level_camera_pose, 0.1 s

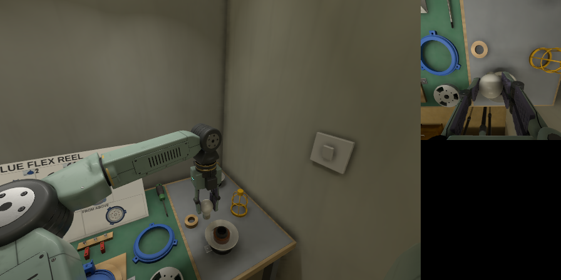R -14 405 419, 0 100 0, 91 0 42, 42. Base. Camera 534, 0 37 93, 100 0 0
R497601355500600500591500542042 B500500500

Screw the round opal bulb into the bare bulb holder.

R501601351500600500564500577038
